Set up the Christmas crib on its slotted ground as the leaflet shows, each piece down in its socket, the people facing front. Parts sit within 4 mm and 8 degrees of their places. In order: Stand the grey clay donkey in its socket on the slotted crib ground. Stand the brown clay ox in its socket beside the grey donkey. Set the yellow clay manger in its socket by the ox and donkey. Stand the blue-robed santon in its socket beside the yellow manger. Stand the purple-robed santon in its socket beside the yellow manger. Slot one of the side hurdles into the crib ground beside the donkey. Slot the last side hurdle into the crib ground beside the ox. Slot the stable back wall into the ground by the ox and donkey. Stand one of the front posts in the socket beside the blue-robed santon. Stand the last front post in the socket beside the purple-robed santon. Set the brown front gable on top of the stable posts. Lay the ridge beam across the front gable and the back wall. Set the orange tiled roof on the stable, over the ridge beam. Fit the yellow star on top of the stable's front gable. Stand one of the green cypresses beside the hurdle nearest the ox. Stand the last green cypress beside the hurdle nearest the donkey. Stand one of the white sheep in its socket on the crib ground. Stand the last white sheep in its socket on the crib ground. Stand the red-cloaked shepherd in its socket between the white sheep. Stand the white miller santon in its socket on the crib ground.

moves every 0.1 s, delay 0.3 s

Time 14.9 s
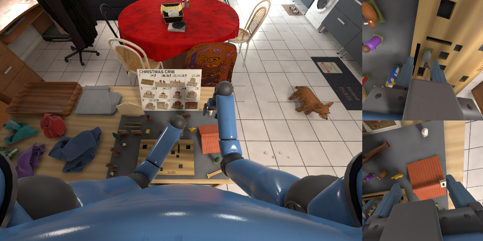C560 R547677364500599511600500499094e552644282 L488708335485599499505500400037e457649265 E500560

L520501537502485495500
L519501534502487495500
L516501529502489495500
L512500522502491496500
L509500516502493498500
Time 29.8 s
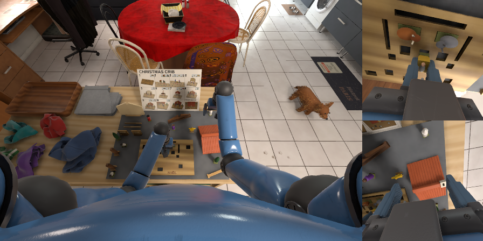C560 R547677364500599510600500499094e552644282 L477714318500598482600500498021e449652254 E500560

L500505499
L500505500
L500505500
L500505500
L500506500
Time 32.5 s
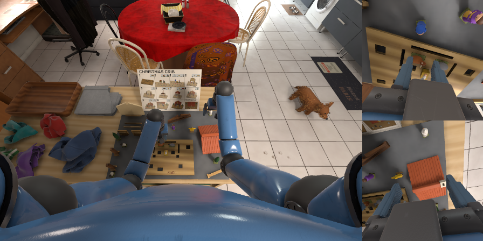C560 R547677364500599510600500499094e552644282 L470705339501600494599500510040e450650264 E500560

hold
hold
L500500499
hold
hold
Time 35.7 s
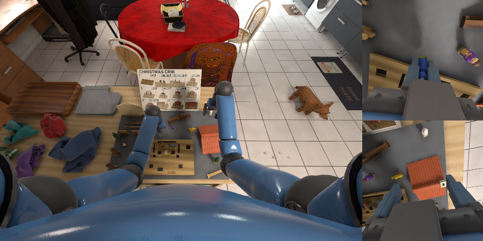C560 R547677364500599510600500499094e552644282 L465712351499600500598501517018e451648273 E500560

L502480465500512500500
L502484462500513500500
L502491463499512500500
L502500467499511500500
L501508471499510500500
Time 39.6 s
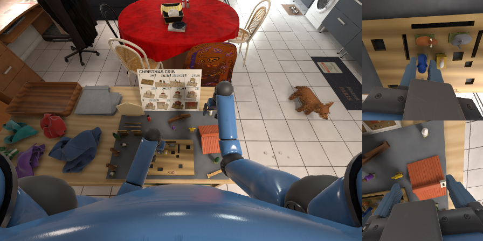C560 R547677364500599510600500499094e552644282 L467711320500600501597501475027e445652243 E500560

L509495519
L515497529500502500500
L520500540500503500500
L522501547500503500500
L523501548500503499500
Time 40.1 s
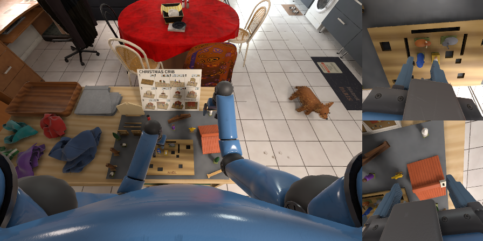C560 R547677364500599511600500499094e552644282 L469702326500600500596500474040e447652249 E500560

L523500546500503499500
L521500543500503500500
L518500537500503500500
L514500528
L508500517501501499500
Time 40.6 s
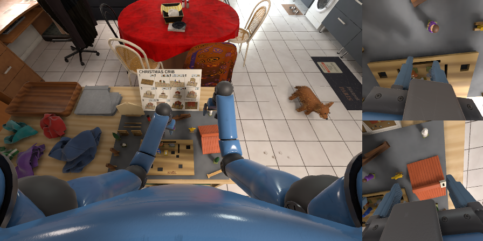C560 R547678364500599510600500499094e552644282 L481703350500600500595500468040e455647274 E500560

L503499507
hold
hold
hold
hold
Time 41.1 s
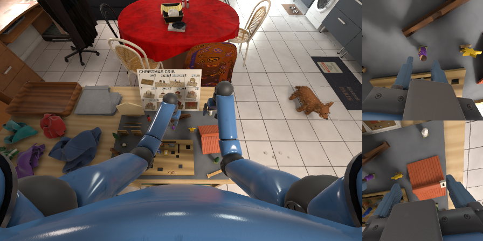C560 R547678364500599510600500499094e552644282 L488703363500600499594500465040e461640288 E500560

L501511499500501501500
L501522499
L500528499
L500530499
L500526500
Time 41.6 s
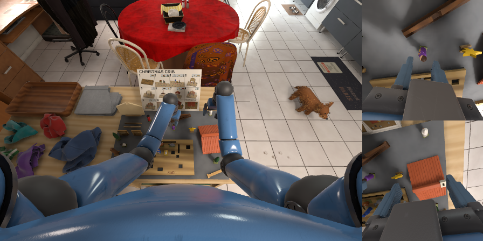C560 R547677364500599510600500499094e552644282 L488705363500600500593500465040e461640288 E500560

L500518500
L500509500
hold
hold
L500499499500500500460
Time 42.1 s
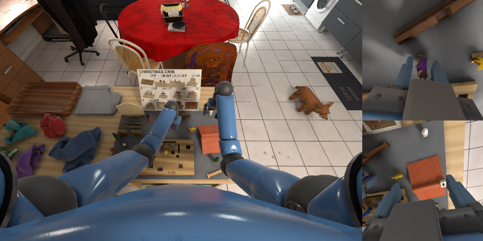C560 R547677364500599510600500499094e552644282 L488719363500600500593500464040e462639291 E500560

hold
hold
hold
hold
hold
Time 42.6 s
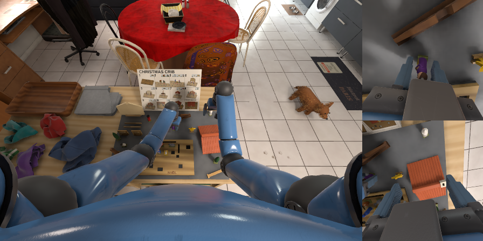C560 R547677364500599510600500499094e552644282 L488720363500600500593500464040e462639291 E500560

L500499500
L500494500
L500488500
L500484500
L500482500
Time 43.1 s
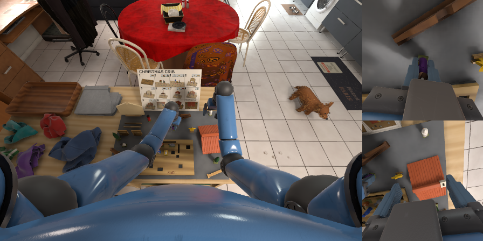C560 R547677364500599510600500499094e552644282 L488719363500600500593500464019e462639291 E500560

L500488500
hold
L500499500
L500499500
L500499498500498500500
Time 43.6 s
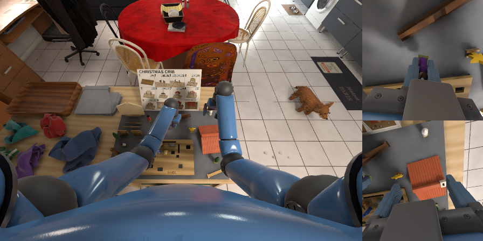C560 R547677364500599510600500499094e552644282 L488712363500600500593500464019e461640289 E500560

L500496492500490500500
L500491484500481500500
L500487477500473500500
L500485473500467500500
L500486471500465500500
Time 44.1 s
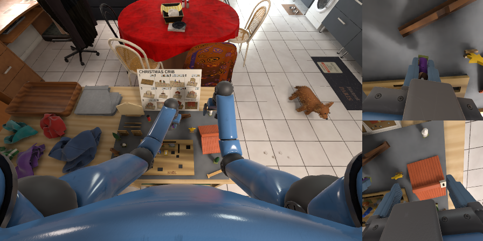C560 R547678364500599510600500499094e552644282 L488711360500600500597500475019e461641287 E500560

L500488470500465500500
L500490469499465500500
L500492469499465500500
L500496468500464500500
L500500468500464499500
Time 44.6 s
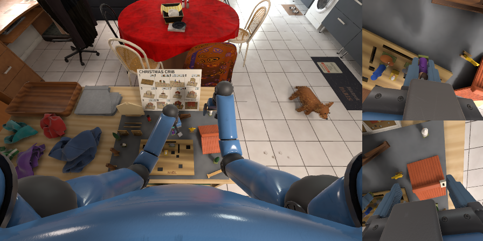C560 R547677364500599510600500499094e552644282 L488703345500600500593500537019e457647273 E500560

L500505468500465499500
L500510470499465500500
L500515475499467500500
L501518481500470500500
L500519488500474500500
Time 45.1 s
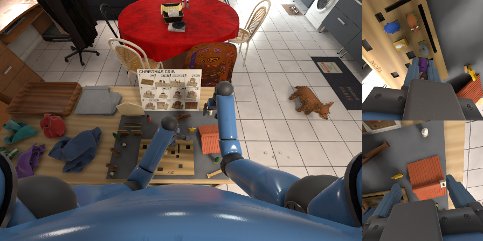C560 R547677364500599510600500499094e552644282 L488703327500600500549500587019e452651258 E500560

L500516495500481499500
L500509498500490499500
hold
hold
hold
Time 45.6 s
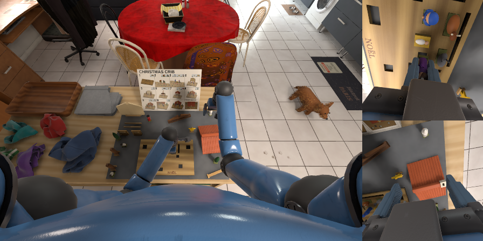C560 R547677364500599510600500499094e552644282 L488712320501600500505500600019e448652251 E500560

hold
L500502501500499501500
L500504501
L500505500
L500506500
L500505500
L500504500
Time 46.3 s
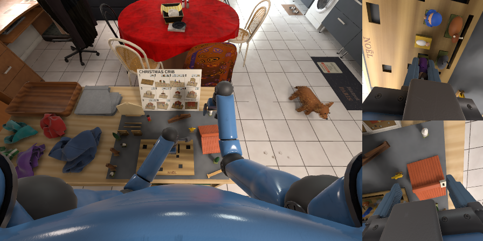C560 R547677364500599510600500499094e552644282 L488714320500600500501500600019e449652251 E500560

L500505500
L500505500
L500503500
hold
hold
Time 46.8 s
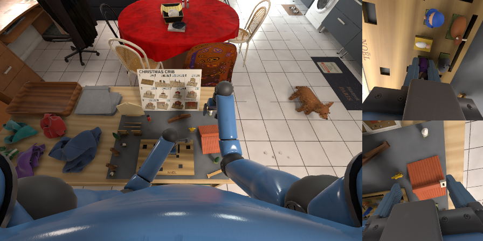C560 R547677364500599511600500499094e552644282 L488717320500600500501500600019e449652251 E500560

L500502500500500500510
L500502500500500500508
hold
hold
L500493500
L500483499
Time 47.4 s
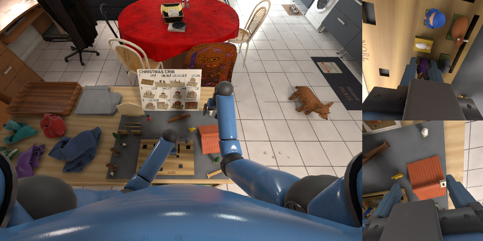C560 R547677364500599511600500499094e552644282 L488717320500600500501500600027e449652251 E500560

L500473500
L499467500
L498472501
L496485502
L492493505
